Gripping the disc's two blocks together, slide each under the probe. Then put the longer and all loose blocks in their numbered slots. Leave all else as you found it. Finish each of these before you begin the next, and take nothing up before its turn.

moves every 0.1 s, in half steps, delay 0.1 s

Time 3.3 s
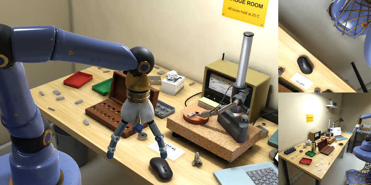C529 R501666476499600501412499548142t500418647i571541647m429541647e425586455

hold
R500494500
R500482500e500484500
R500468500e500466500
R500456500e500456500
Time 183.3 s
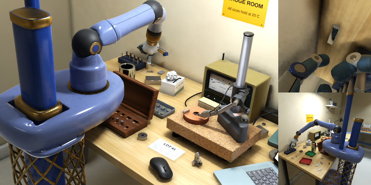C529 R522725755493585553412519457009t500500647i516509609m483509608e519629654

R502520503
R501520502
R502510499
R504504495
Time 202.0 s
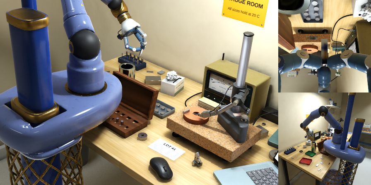C529 R510677668550570449586464536008t500487633i511507633m492504631e431588654

B448486500
B444485500
B443485499
B447486499
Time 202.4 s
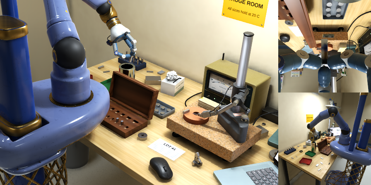C529 R498676648550570449586464536008t500487633i511507633m492504631e420588635

B455488500
B465491500
B478494500
hold
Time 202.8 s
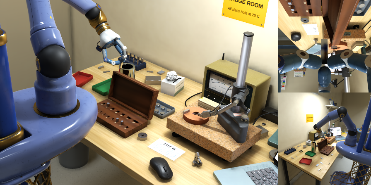C529 R488676632550570450586464536008t500487633i511507633m492504631e410588617

hold
hold
hold
hold
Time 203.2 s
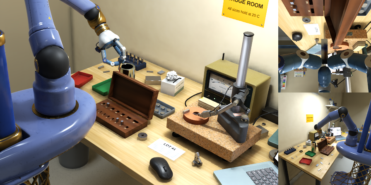C529 R488676631550570449586464536008t500487633i511507633m492504631e409588615

hold
hold
hold
R497516485
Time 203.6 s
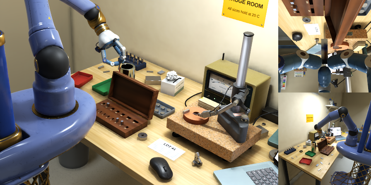C529 R488676631550570449586464536008t500487633i511507633m492504631e409588615

R492536469
R488556453
R486570442
R485580433
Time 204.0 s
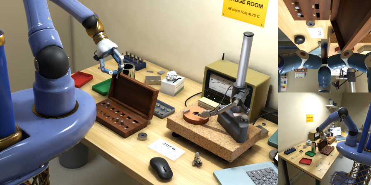C529 R486686623550570449586464536008t500487633i511507633m492504631e407590616

R482584430
R482580433
R484570443
R490556456
